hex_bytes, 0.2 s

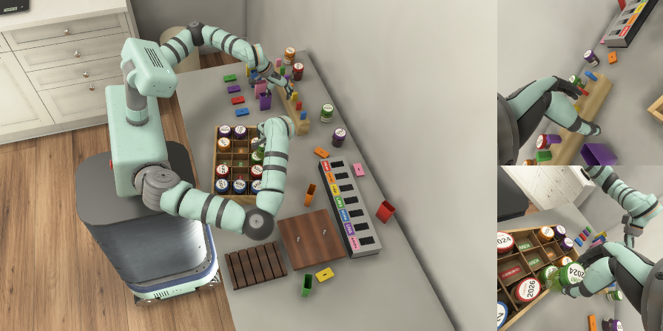R 53 1121 865, 1 100 0, -29 0 96, 39, tips 14 8 105, 18 61 105, 3 60 105. L 116 1159 1119, -1 100 -1, -100 -1 9, 65, tips 13 -1 105, 17 -78 106, 4 -78 105. Base. Camera 2158, 0 82 57, 100 0 0

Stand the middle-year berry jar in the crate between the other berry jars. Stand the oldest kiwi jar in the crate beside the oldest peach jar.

A0390E7FD8087EA63FB138008008008008008008008008005C574B7FB80A7F86F1320800800800800800800800800800800800800
